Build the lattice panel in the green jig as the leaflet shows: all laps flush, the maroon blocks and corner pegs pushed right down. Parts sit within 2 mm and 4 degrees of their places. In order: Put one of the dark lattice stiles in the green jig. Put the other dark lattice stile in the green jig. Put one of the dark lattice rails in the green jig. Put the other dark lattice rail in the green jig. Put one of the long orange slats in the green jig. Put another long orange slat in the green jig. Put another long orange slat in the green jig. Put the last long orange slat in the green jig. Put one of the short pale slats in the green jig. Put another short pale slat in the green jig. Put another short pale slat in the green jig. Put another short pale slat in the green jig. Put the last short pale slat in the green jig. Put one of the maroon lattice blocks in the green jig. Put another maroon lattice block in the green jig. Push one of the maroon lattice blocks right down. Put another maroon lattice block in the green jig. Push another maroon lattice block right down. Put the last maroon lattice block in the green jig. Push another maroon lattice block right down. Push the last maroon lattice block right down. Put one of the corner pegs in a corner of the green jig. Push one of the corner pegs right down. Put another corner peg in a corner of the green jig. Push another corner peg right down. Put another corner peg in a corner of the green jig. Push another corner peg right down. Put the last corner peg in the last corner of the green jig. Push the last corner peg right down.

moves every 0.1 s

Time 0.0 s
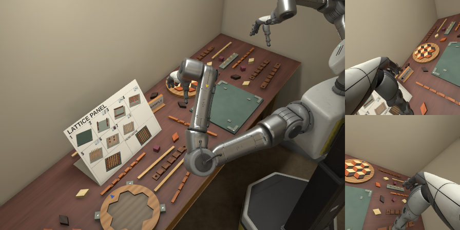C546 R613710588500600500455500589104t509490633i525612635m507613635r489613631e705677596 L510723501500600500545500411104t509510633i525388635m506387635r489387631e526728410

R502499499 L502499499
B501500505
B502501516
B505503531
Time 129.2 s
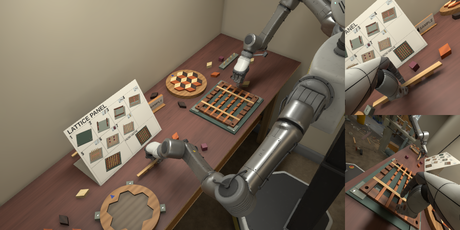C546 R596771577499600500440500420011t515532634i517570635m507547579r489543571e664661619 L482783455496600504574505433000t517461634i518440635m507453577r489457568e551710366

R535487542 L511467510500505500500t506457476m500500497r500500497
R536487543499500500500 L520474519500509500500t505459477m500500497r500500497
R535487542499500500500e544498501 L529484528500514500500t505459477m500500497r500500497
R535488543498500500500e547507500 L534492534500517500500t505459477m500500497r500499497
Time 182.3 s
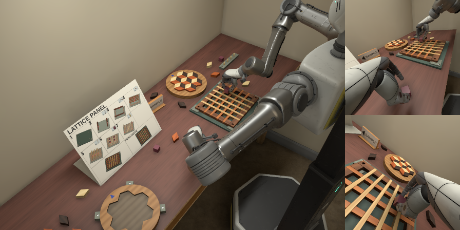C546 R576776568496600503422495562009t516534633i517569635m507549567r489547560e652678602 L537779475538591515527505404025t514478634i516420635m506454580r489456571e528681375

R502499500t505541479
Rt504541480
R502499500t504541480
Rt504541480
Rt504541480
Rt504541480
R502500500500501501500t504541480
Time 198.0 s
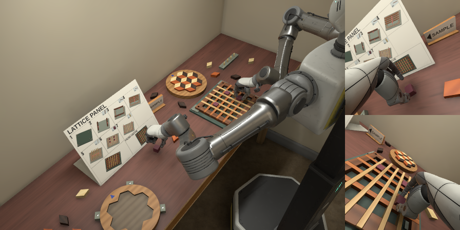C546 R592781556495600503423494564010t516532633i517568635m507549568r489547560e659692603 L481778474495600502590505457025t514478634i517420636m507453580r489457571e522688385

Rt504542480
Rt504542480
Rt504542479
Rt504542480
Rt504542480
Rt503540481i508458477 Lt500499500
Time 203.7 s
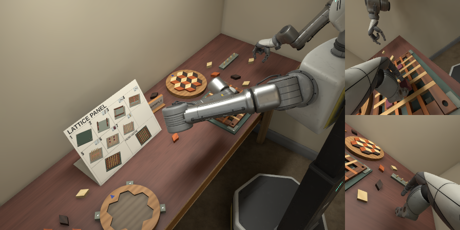C546 R627760615496600504423494564021t514525634i516577635m507547580r489544572e721659605 L574776533503600503438504422008t516464633i517429635m507451568r489453560e507705444

R500499498 L499500498t502460480
Lt502460480
Lt502460480
Lt502460480
Lt502460480
L501500499501500500500t502460480
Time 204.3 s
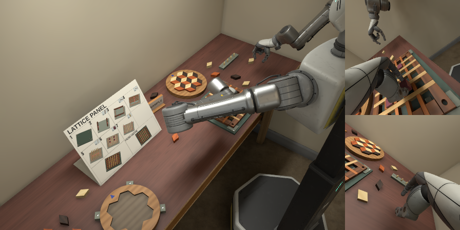C546 R627760615496600504423494564021t514525634i516577635m507547580r489544572e721659605 L574776533503600503438504422008t516464633i517429635m507451568r489453560e507704443

R500499499 L500502498502500501500t502460480
L500503498503500501500t501460480
L500504498503500502500t501460480
L499504498502500502500t501460480
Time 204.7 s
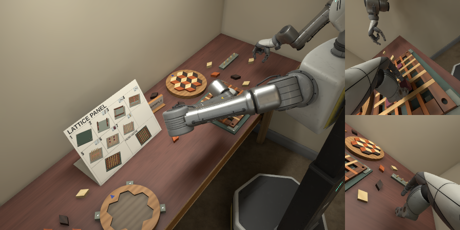C546 R627760615496600504423494564021t514525634i516577635m507547580r489544572e721659605 L574778532501600507438506422008t516464633i517429635m507451568r489453560e508707441

L500504498t501460480
L500504499501500500500t501460480
L500505499t501460480
L500505499t501460480
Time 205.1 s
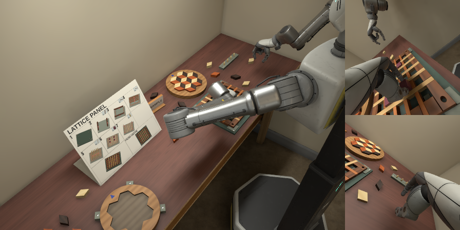C546 R627760615496600504423494564021t514525634i516577635m507547580r489544572e721659605 L573780532500600508437506422008t516464633i517429635m507451568r489453560e508709440

L501504499t501460480
L501504499t501460480i509547474
L500503499t501460480
L500502499t501460480
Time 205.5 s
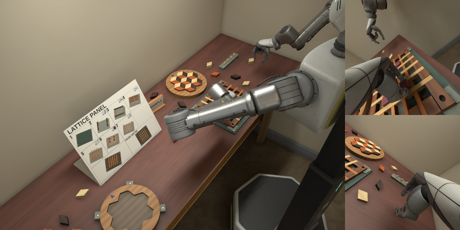C546 R627760615496600504423494564021t514525634i516577635m507547580r489544572e720659605 L573782532500600508437506422008t516464633i517429635m507451568r489453560e509710440

Lt501461480
R500500499 Lt501461480
Lt501461480
Lt500461480
Lt500461480
Rt499495501i501506501m499500506 Lt500461480
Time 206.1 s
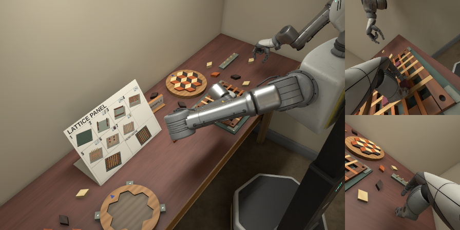C546 R627760615496600504423494564021t514525634i516577635m507547580r489544572e720660605 L573782532500600508437506422008t516464633i517429635m507451568r489453560e509710440

Rt497485502i500518502m498506527 Lt500461480
Rt496473501i507529501m498531548 Lt500461481
Rt496471498i507526499m499556547 Lt500461481
Rt497480497i506516497m501552526 Lt500461481
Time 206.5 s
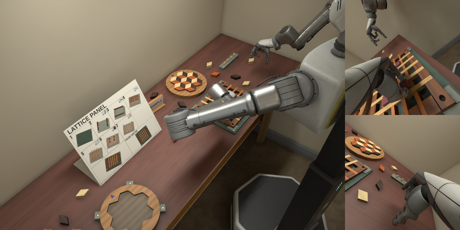C546 R627760615496600504423494564075t510499635i522605637m505575629r489544572e720660605 L573782532500600508437506422008t516464633i517429635m507451568r489453560e509710440

Ri504507498m501534506 Lt500461480
Rm501517500 Lt500461480
Rm501509500 Lt500461480
Lt500461480
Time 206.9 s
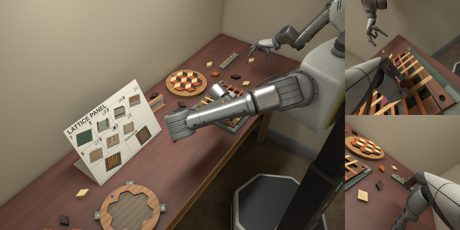C546 R627760615496600504423494564104t509490633i526612635m506612635r489544572e720660605 L573782532500600508437506422008t516464633i517429635m507451568r489453560e509710440

R500499500t501504501i500496501m500497500 Lt499471488i506535485
R497501505t501507501i500493501m500492500 Lt499491497i501511497
R493503512500500499500t502510500i500490500m500490500 L500501499t500501500i500499500
R488506522501500499500t502510500i500490500m500489500
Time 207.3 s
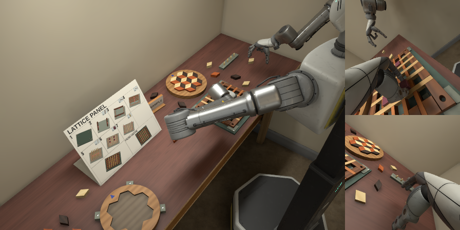C546 R626761617496600504423495564091t510497634i526604636m507605635r489544572e719660606 L574782532500600508437506422010t516465633i516427635m507451568r489453560e509710440

R483508531502500499500t502510500i500490500m500489500 L500502499i501500500
R480510537502499499500t502510500i500490500m500489500 L500501499t500501500i501500500
R478511541502499499500t502510500i500490500m500489500e469507507 Lt499504500i500498500
R477511542502499499500t502510500i500490500m500489500e467507506 L500500499t499510501i500495500m500501504r500502504
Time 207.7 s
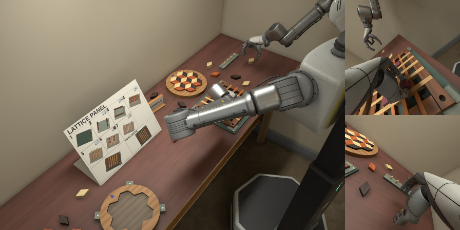C546 R617766634498600505423495563065t512510634i526591636m507591635r489544572e708663609 L573782532500600508437506422012t516466633i517425636m507451568r489453560e509710440

R477511542502500499500t502510500i500490500m500489500e467510505 L500498499t498512501i499494500m500502507r500501505
R477511541502500499500t502510500i500489500m500489500e467513504 L500494499t498513501i500497500m500501509r500501506
R478511540503499499500t501509500i500489500m500489500e466515503 L499491497t499507501i500501500m500500507r500501506
R480513538t501509500i500494500m500495500e466518502 L494492490t500500501m500500505
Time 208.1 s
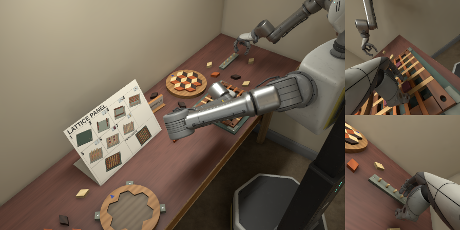C546 R607771652500600507422496562039t514522634i526578636m507577635r489544572e693667610 L573780532500600508438506422026t514479634i516421636m507453577r489455567e508709440

R483514533503500500500t501508500i500494499m500495500 L491497485t501497500i500503500r500502504
R488515523t500503499i500495499m500497499r500500499 L494503489m500500502
R493513513502500500500t501517495i499487497m500488496r500500497 L498506496
R498507506t500500501i500499500m500498500r500499500 L501505499t500499500r500500501
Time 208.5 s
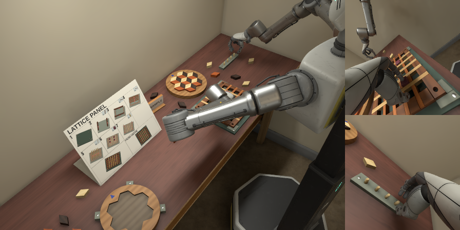C546 R601778663501600509421495562022t516531633i525569635m507570634r489544570e683675610 L570780528500600508437507422022t514476634i517423635m507453580r489457571e508706435

R500502501t500505500i500498500m500498500r500499500 L500501498
Rt501517495i499493498m500493498r500500498 L496493495
Rt499497501i500503501m500503501r500501501 L491484490
R501499499 L483479483499500500500
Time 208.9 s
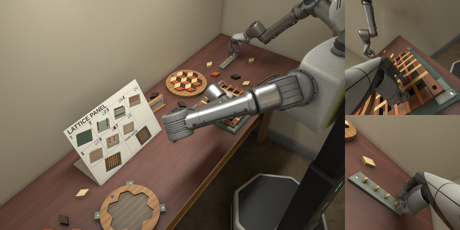C546 R601778664501600510421495562004t518544631i525564633m507564633r489543569e683676610 L568777526500600508437507422021t514475634i517423636m507453580r489457571e507702433

Rr500500502 L475481476
L470485472
L467487470499500499500
L466489469
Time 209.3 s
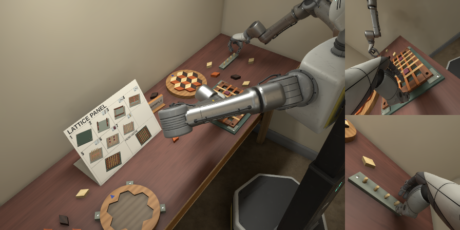C546 R601778664501599510422494562025t515530635i525571636m507572635r489544571e683676610 L555770515501600507438506422021t514475634i517423636m507453580r489457571e505683421

L466489469498500499500
L466489469
L467489469
L467489469498500500500
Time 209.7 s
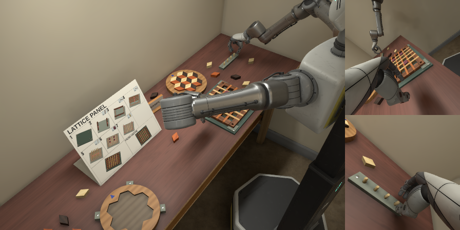C546 R601778664501599510422495562025t515530635i525571636m507572635r489544571e683676610 L540765501502600507438506422021t514475634i517423636m507453580r489457571e508663411

L467489470
L470489472498500499500
L474490476498501499500
L482493483
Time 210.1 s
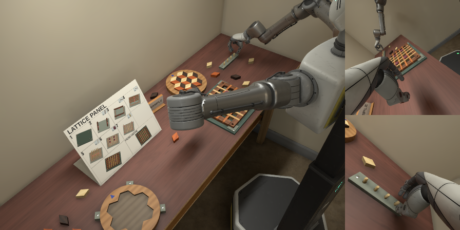C546 R601778664501599510422494562025t515530635i525571636m507572635r489544571e683676610 L527761489502600505438506422021t514475634i517423636m507453580r489457571e513655402

L490496489
L495498495
hold
hold
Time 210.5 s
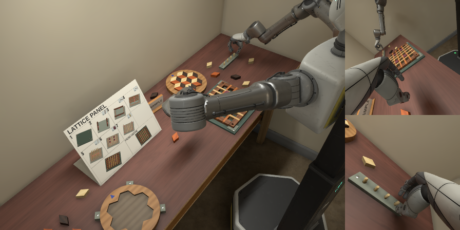C546 R601778664501599510422495562025t515530635i525571636m507572635r489544571e683676610 L523760486503600504438505422021t514475634i517423636m507453580r489457571e514654401

hold
L502499499
hold
R502499500 L502499499
L503499500
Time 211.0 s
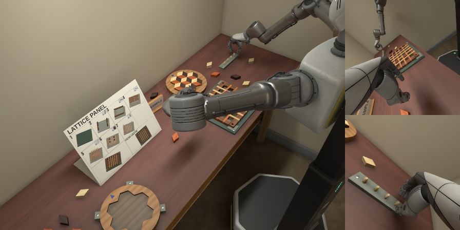C546 R601778664501599510421494562025t515530635i525571636m507572635r489544571e683676610 L524760486503600504437505422021t514475634i517423636m507453580r489457571e514654400

hold
hold
R502500499t500502500i500499500 Le500505501
R502503499t501506500i500496500m500496500
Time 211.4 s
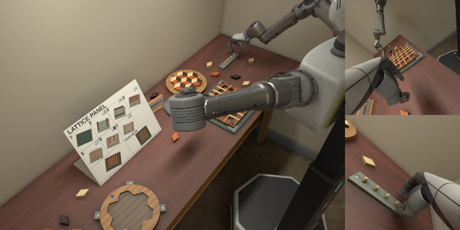C546 R601778664501599510421494562025t515530635i525571636m507572635r489544571e683676610 L524760486503600504437505422021t514475634i517423636m507453580r489457571e514654400

R502506500t501507500i500495500m500495500
R501507501t501506500i500494500m500495500
R501510500499500500500t501505500i500494500m500495500
R501507499t501505500i500494500m500495500
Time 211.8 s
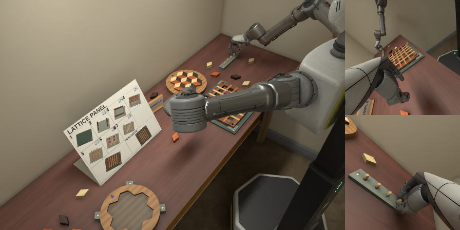C546 R601782664501600509421495562011t516538635i525565636m507566635r489544571e682680610 L524760486503600504437505422021t514475634i517423636m507453580r489457571e515655400

R501503500t501505500i500494500m500495500
R501501500t501505500i500494500m500495500 L501499499
Rt501505500i500494500m500495500
Rt500502499i500498499m500499499
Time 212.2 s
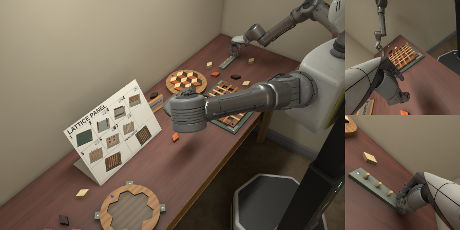C546 R601783664501600509422495562002t517542635i526558636m507561636r489544571e682681610 L524760486503600504437505422021t514475634i517423636m507453580r489457571e515655400

R502500499t501507497i499497498m500498498r500500498
Rt501508497m500497498r500500497
Ri499497499r500500497
Rt500507498i499496499m500496499r500500497
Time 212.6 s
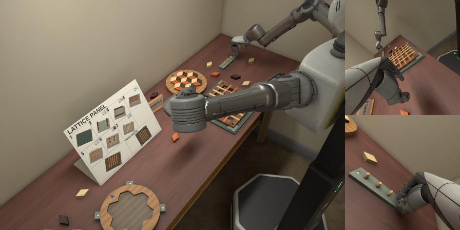C546 R601783664501600509422495562000t517543634i526558635m507561635r489544568e682681610 L524760486503600504437505422021t514475634i517423636m507453580r489457571e515655400

R501498499t500507498r500500497
R501494499t500507498m500496498r500500497
R501489500
R501482500t500507498r500501497
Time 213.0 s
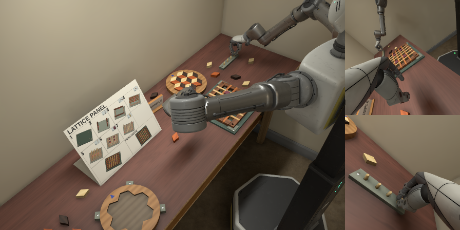C546 R601781664501600509422495562000t517543634i526557636m507561635r489544565e683679610 L524760486503600504437505422021t514475634i517423636m507453580r489457571e515655400

R501477499
R500477493500498500500
R497479487500496500500t500507498r500501499
R492485476500493500500
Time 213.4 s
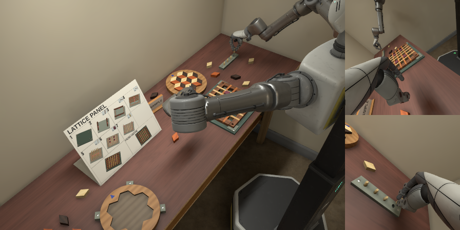C546 R600772662501600510420495559000t517543634i526557636m507561635r489545563e684670610 L524760486503600504437505422021t514475634i517423636m507453580r489457571e515655400

R489492466500490500500
R487497459500487500500
R485499455499486500500
R485500453499486500500
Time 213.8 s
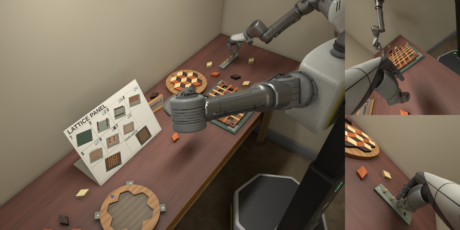C546 R594770645499599510411495544000t517543635i526557636m507561635r489545562e686668610 L524760486503600504437505422021t514475634i517423636m507453580r489457571e515655400

R485500454499485500500e490497499
R485500454499485500500e488498499
R485500454499486500500
R485499454499486500500
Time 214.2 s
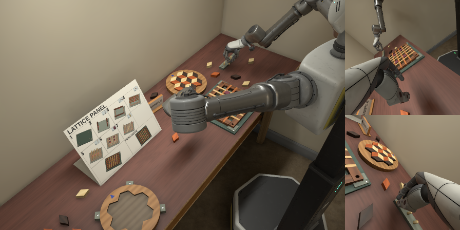C546 R587770625497600510403495524000t517543635i526557636m507561635r489545562e683668610 L524760486503600504437505422021t514475634i517423636m507453580r489457571e515655400

R485500453499485500500
R485499454499485500500
R485500455499486500500t500507498i499497499
R486501457500487500500t500507498
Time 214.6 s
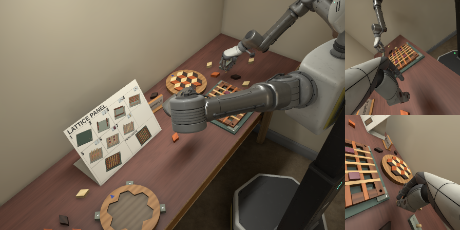C546 R580770604496600508400495502000t517543635i526557636m507561635r489545562e676668609 L524760486503600504438505422021t514475634i517423636m507453580r489457571e515655400

R488503462500488500500t500507498
R492507473499491500500t500507498
R496510484499495501500t500507498
R499510493500498501500t500507498
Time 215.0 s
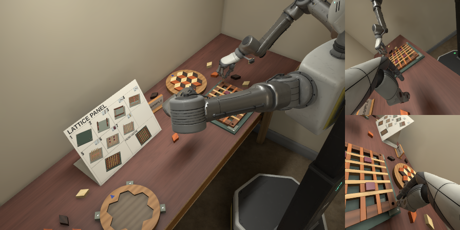C546 R575773592494600507401495489000t517543635i526558636m507561635r489545562e671671608 L524760486503600504438505422021t514475634i517423636m507453580r489457571e515655400

R501508498t500507498
Rt500507498
Rt500507498
Rt500507498
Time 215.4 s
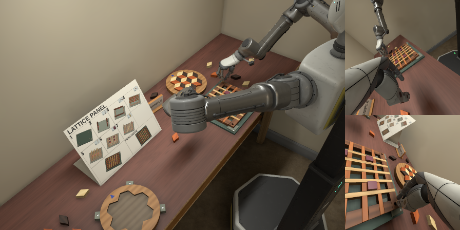C546 R575776591494600508401495488000t517543635i526558636m507561635r489545562e671674608 L524760486503600504437505422021t514475634i517423636m507453580r489457571e515655400

Rt500507498
Rt500507498
R503500499t500507497
R504501499t500507497
R502502500t500507498
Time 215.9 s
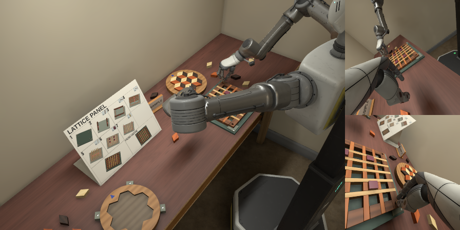C546 R576776591494600508401495488000t517543634i526558636m507561635r489545562e671674609 L524760486503600504438505422021t514475634i517423636m507453580r489457571e515655400

R500503501t500507498
R499503500t500507498
R500502500t500507498
R501502500t500507498
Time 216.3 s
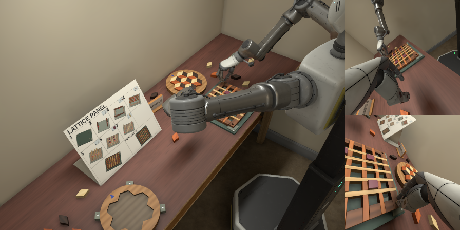C546 R575778591494600507401495488000t517543635i525558636m507561635r489545562e671676608 L524760486503600504438505422021t514475634i517423636m507453580r489457571e515655400

Rt500507498
R502500500t500507498
Rt500507498
Rt500507498
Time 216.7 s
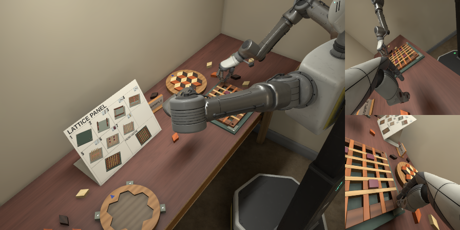C546 R575778591494600507401495488000t517543635i526558636m507561635r489545562e671676608 L524760486503600504437505422021t514475634i517423636m507453580r489457571e515655400

Rt500507497
R501500500t500507497
R501502500t500507498
R501504500t499507498
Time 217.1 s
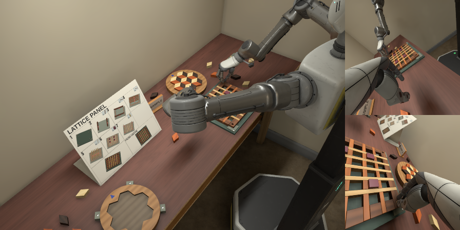C546 R575779592494600507401495488000t517543634i525558636m507561635r489545562e671677608 L524760486503600504438505422021t514475634i517423636m507453580r489457571e515655400

R501505500t499507498i500497499
R501504499t499507498
R501502499t499507498
Rt499507497i499498499
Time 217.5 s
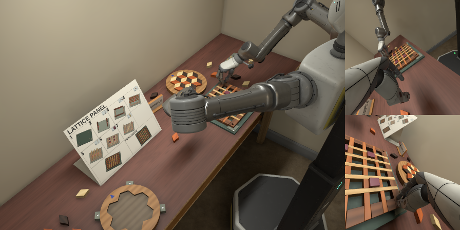C546 R575781592494600508401495488000t517543635i526557635m507561635r489545562e671679608 L524760486503600504437505422021t514475634i517423636m507453580r489457571e515655400

Rt499507497
Rt499507497
Rt500505499m500497499
R502499500t500502500i500499500m500499500
